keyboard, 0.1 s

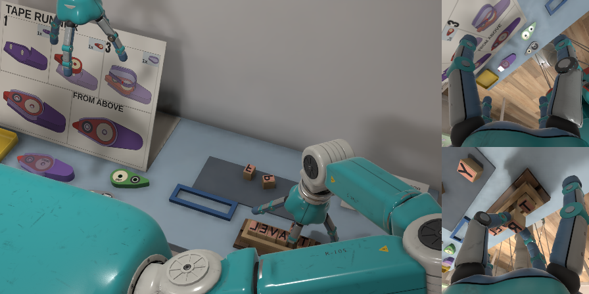R 146 929 650, -16 99 6, -38 0 -93, 22, tips 0 -18 123, 82 0 119, 0 17 123, -84 0 118. L -250 669 882, 0 100 0, 94 0 -35, 126, tips 0 73 123, 73 0 123, 0 -73 123, -73 0 123. Camera 1809, 0 73 68, 100 0 0

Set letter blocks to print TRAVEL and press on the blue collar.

R> f4 x15
